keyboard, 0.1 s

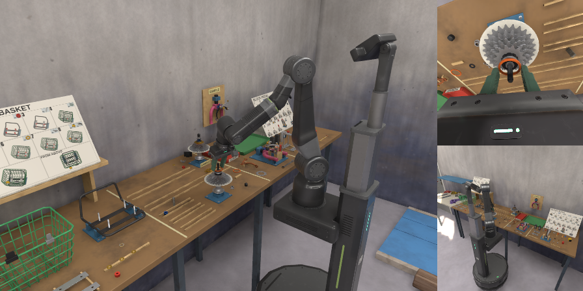R -12 654 1344, -19 95 24, -78 0 -63, 41. Base. Camera 812, 0 38 93, 100 1 0

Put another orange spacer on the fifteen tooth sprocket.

> f2 x10
